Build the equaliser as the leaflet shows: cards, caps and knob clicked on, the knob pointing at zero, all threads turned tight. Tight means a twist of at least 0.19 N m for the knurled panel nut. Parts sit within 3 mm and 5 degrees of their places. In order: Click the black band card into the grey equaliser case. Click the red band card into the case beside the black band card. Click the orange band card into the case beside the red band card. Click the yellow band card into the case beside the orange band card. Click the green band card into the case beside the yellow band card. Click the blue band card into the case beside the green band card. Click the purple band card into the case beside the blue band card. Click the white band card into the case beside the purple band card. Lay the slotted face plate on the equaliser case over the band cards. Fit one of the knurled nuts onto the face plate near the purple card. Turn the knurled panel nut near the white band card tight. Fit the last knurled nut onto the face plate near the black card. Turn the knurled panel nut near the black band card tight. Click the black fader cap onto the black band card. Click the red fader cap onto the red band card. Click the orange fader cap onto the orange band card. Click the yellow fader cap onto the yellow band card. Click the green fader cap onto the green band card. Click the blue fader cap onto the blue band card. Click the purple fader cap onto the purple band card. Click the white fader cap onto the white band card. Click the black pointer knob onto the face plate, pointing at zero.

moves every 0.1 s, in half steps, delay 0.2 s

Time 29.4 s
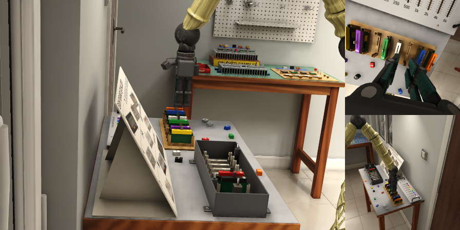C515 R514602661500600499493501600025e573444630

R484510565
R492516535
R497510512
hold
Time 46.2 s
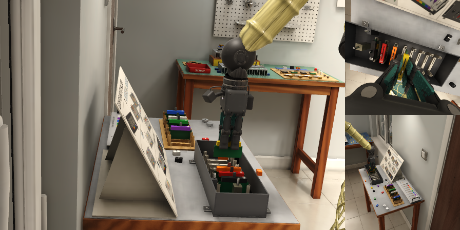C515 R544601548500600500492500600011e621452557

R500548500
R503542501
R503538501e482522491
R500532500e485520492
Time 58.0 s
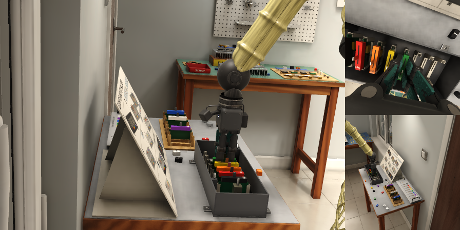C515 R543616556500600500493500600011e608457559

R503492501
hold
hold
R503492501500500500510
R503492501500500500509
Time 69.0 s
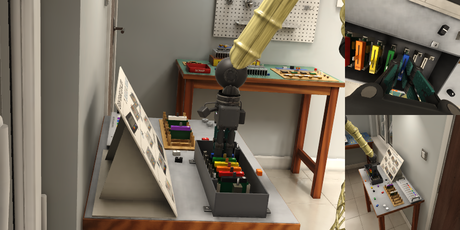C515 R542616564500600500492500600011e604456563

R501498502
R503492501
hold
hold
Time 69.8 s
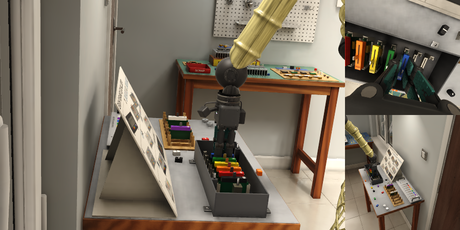C515 R542616564500600500492500600020e604455564

hold
hold
hold
R500478500
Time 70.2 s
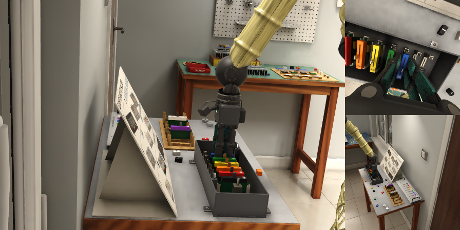C515 R542615564500600500492500600020e605454564

R499456503
R495444513
R489446532502500499505e522474514
R473466559e492482526
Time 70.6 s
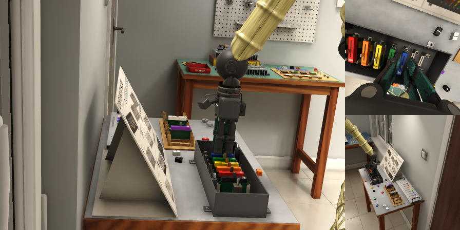C515 R542609565500600500492500600020e608452564

R461488580e457488545
R452500595e440492555
R451500603e438494560
R452500604e437496563
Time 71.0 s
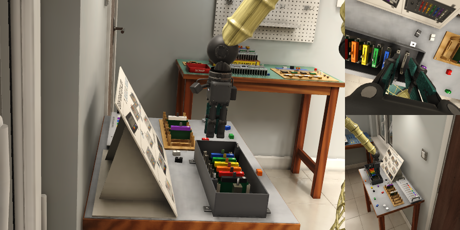C515 R535602579500600500493500600025e606447571

R451500603e441500563
R451500603e443502562
R452500600e448504560
R457500591e455506554
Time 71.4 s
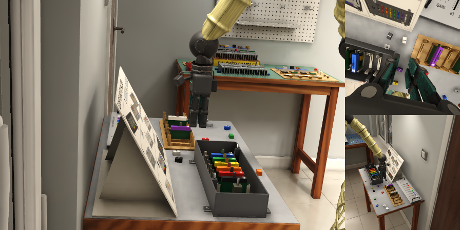C515 R524603602500600500492500600025e592446586

R465502576e462508547
R478508552e471510532
R489516527e477512517
R495512509e487510506
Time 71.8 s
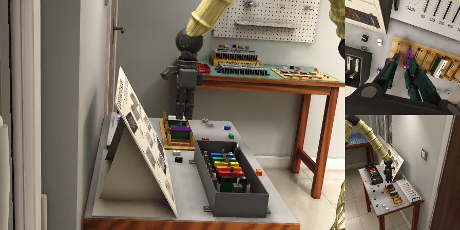C515 R515603621500600500493500600025e581447599

Re497504499
R502498499
hold
hold
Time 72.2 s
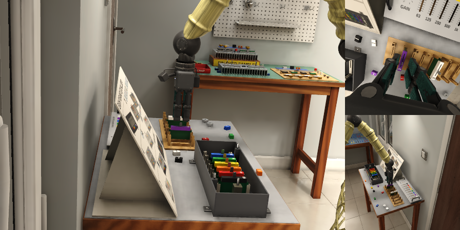C515 R514605623500600500492500600025e578448601

hold
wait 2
R501498497
hold
hold
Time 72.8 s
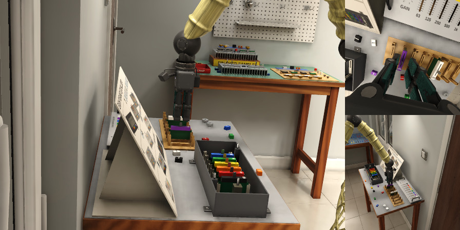C515 R514605623500600500493500600025e578448601

hold
R502522499
R502542499
R500548500
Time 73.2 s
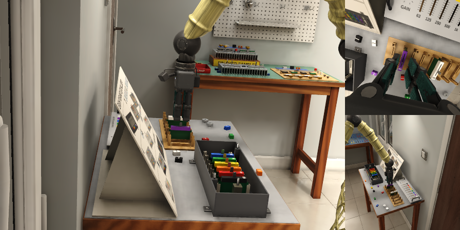C515 R514606623500600500492500600025e578448601

R498540501
R502522499
hold
hold
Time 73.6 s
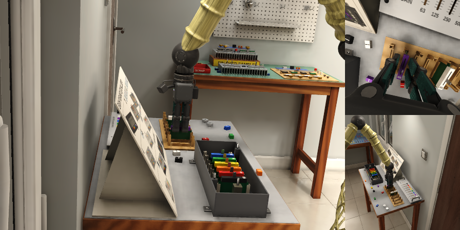C515 R513615623500600500493500600025e572454603

R503498501500500500475
hold
hold
hold
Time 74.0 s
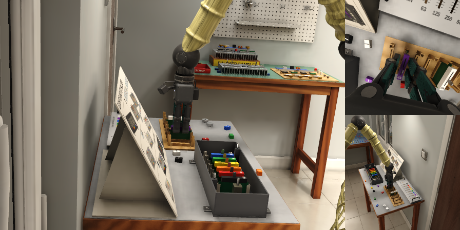C515 R514616623500600500492500600017e571454603

hold
hold
R500476500e514488493
R500450500e532474487
R502424499e550460483
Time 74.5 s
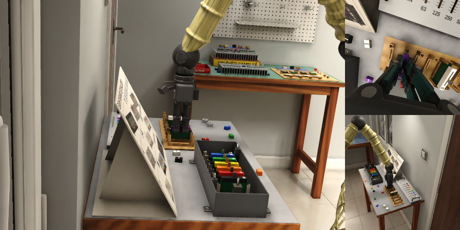C515 R514615623500600500493500600011e571454603

R503410496e561454480
R509424482e559464475
R519450465e551476467
R533480438e545488455
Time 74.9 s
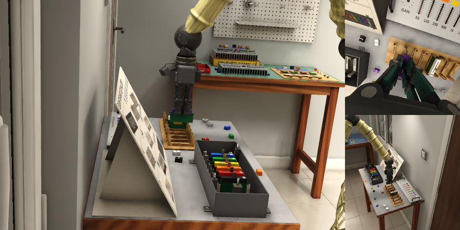C515 R514598622499600500493500600011e581446600

R545502417e543496446
R552512405e545502441
R554512399e548504442
R556514398e550504441
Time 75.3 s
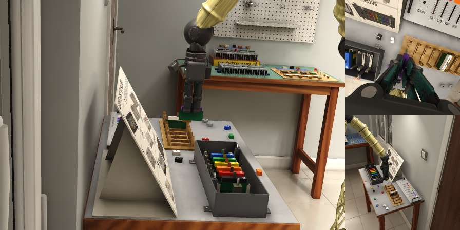C515 R522595608500600501493499600011e592442591

R554514399e549506444
R553514402e549508448
R549512411e547510454
R537508432e537508465
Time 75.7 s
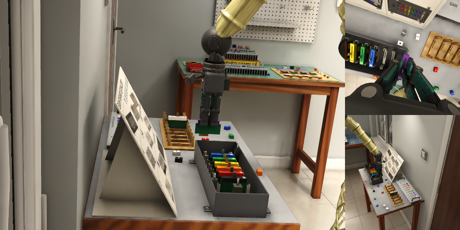C515 R534599585500600501492499600011e603444577

R523504456e523504478
R512502479e508500494
Re500498500
hold
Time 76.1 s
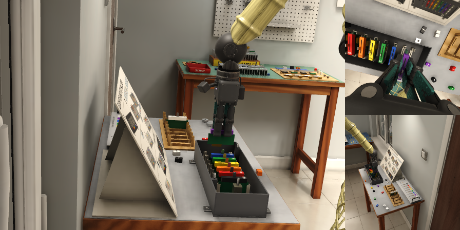C515 R542601572500600501492499600011e612446568

hold
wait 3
R498500501
hold
hold
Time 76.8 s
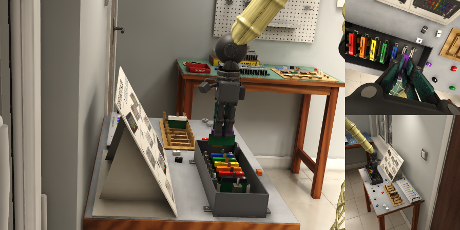C515 R542601572500600500492500600011e612446568

hold
R503520501
R503542501
R500552500498500501500
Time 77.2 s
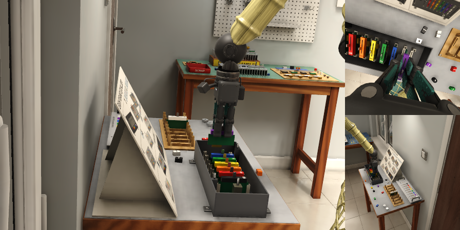C515 R541601572500600500492500600011e612446568

R498548501e462524500
R503540501e470524497
R502536499e472520498
R500534500e475520499
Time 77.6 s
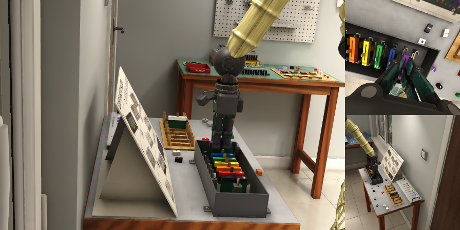C515 R542611572500600500492500600011e604451568

R501528502e477516502
R503522501e481514502
Re487512500
hold
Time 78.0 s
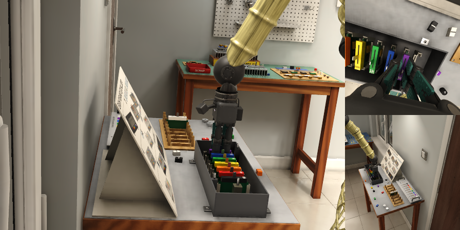C515 R542616572500600499492501600011e600454568

R503522501
hold
R503514501
R503506501
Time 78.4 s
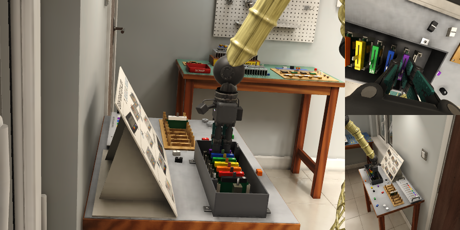C515 R542616572500600499492501600011e600454568

R503498501
R503494501
R503492501
hold
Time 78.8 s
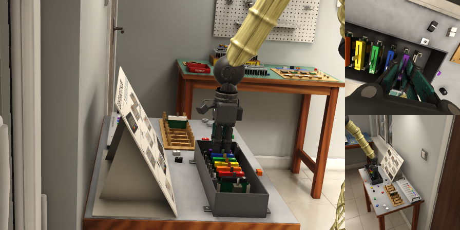C515 R542616572499600499492501600011e600453568

hold
R503492501502500499510
R503492501502500499509
hold
hold
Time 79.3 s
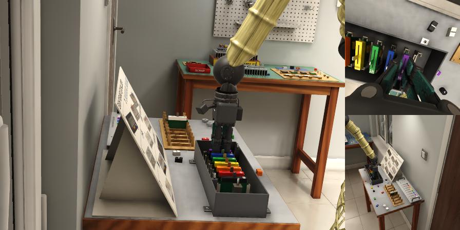C515 R542616572500600500492500600017e600453568

hold
hold
hold
R500474500
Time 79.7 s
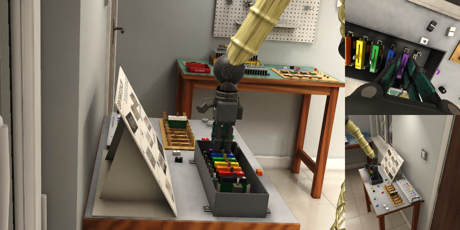C515 R542615572500600500492500600020e601453567

R499452503
R495442518
R487448539500500500505
R473470570
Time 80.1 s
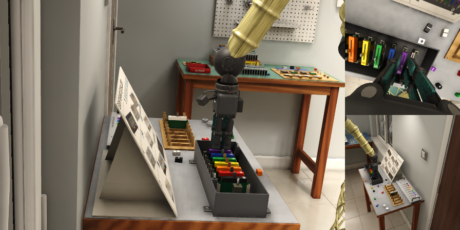C515 R542608573500600500492500600020e605450568

R463490595
R458500608
R460500612e439494568
R461500614e443498567
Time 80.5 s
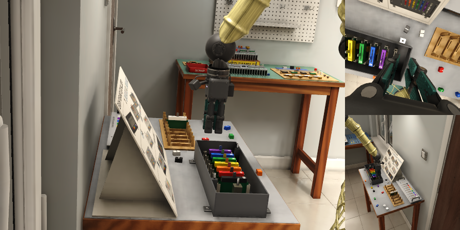C515 R535602590500600500492500600025e601444578

R459500614e445500570
R459500614e447502571
R459500614e452504571
R458500613e454508572
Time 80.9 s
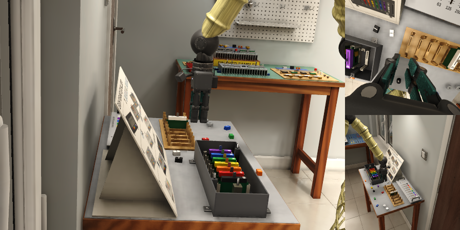C515 R526603615500600499492501600025e588443595

R460500612e457510569
R461500605e461512563
R467502589e467512553
R477508559
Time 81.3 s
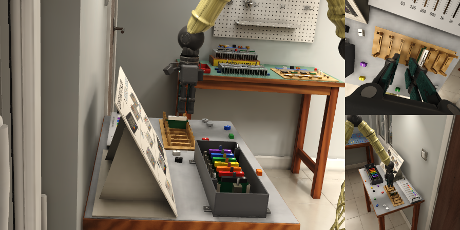C515 R516603640500600499492501600025e577445611

R489514532
R496510511
R501504502
hold
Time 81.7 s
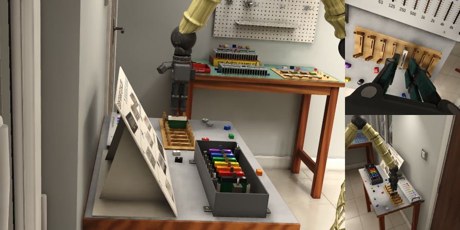C515 R512605652500600500492500600025e571447621

R502498499
hold
hold
hold
hold
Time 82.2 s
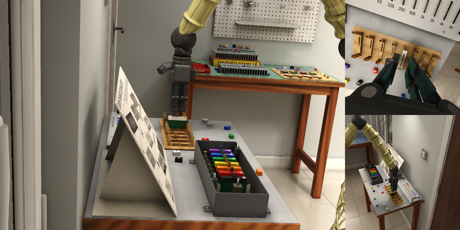C515 R512605652500600500492500600025e571448621

hold
R501498497
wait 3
R500522500
R500542500
R500548500
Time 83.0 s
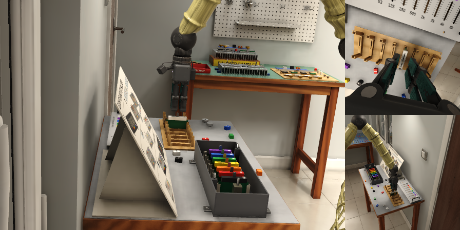C515 R512605652500600500492500600025e571448621

R502540499
R504522498
hold
hold
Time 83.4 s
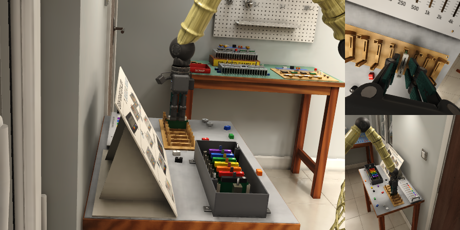C515 R511615652500600500493500600025e565453624

R501498502500502500475
hold
hold
hold
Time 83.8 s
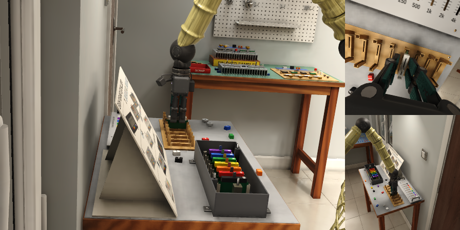C515 R512615652500600500493500600025e564454624

hold
hold
R502474499
R502448499
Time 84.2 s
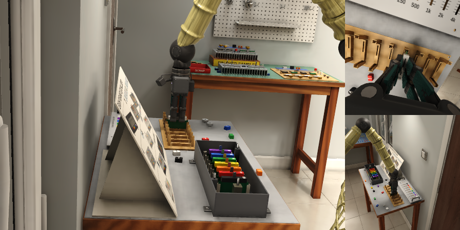C515 R512615652500600500493500600011e564454624

R505422496e548460471
R507412488e555456463
R516432464e551464454
R525462440e546476447
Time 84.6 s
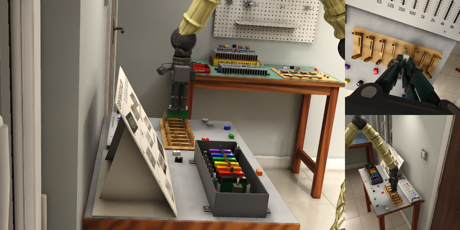C515 R512603651500600500493500600011e571448621

R534488413e544486438
R541500395e543492431
R547502385e544494429
R547502385e547496431
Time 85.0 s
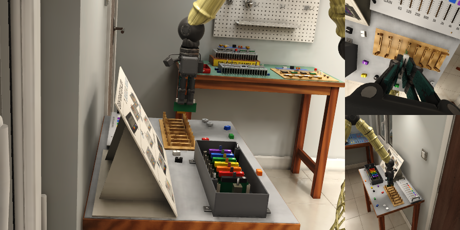C515 R518596636500600500493500600011e582441610

R547502387e550498432
R547504387e553500433
R547504385e554504432
R546502386e555506434
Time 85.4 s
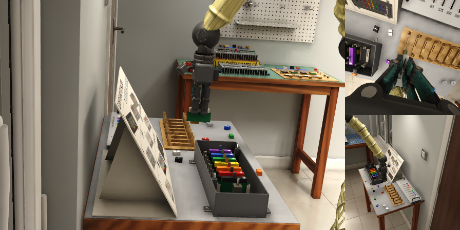C515 R528597611500600501493499600011e593441593

R541502395e554508441
R535504410e548508451
R524510438e525510468
R512516465e502508486
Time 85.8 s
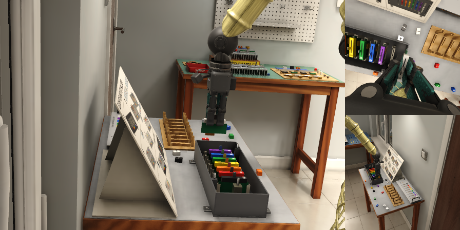C515 R538598587500600501493499600011e606442577

R504512485e494504496
R501504497e495500503
Re497498504
hold
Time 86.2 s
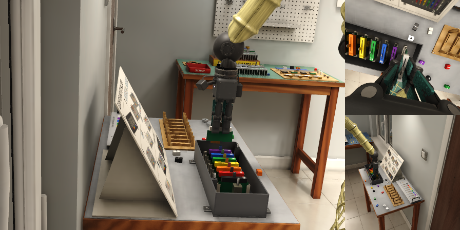C515 R541601580500600500493500600011e609444572

hold
hold
hold
R500498500
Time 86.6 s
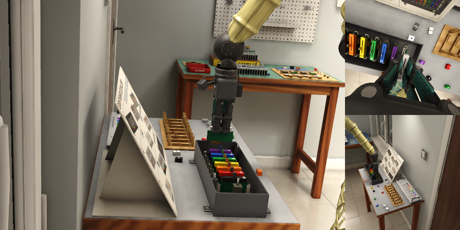C515 R541601580500600500493500600011e609444572

hold
hold
R501500502
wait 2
R500522500500498500500
R500544500
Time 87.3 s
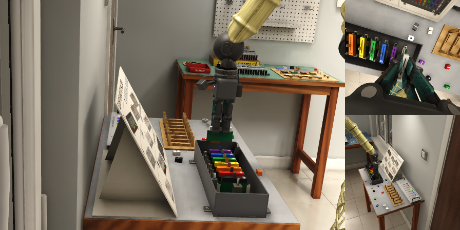C515 R541601580500600500493500600011e609444573

R500552500e461526501
R500548500e462524500
R502540499e466522503
R502536499e469518504
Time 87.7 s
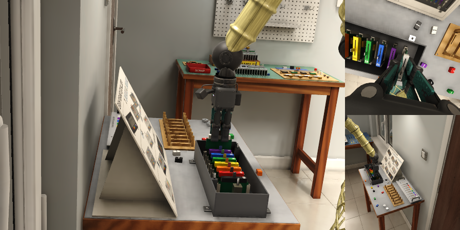C515 R541609580500600500492500600011e602448573

R503534501e471518505
R503528501e476514505
R503522501e481512502
Re485512501
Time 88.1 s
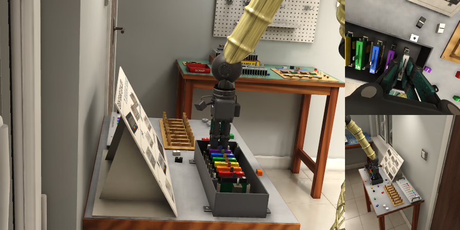C515 R541616580500600500492500600011e596452573

hold
hold
R503514501
R503506501
R503498501
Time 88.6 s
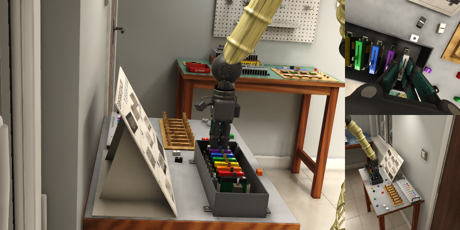C515 R541616580500600500492500600011e596452573

R503494501
R503492501
hold
hold
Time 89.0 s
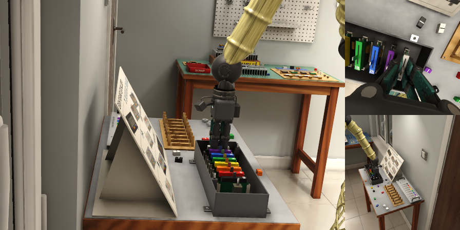C515 R541616580500600500492500600011e596452574

R503492501500500500510
R503492501500500500509
hold
hold
hold
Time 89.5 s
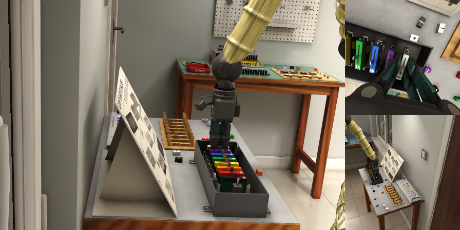C515 R541615580500600500492500600021e596451574

hold
hold
R502474499
R498448501500502500500
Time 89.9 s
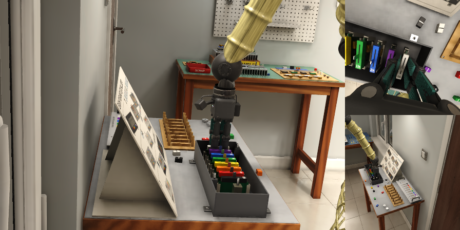C515 R541615580500600500492500600020e597451574

R494434511500506500500e548472495
R486438527500510500540
R465466552500522500540
R444494577502532499540
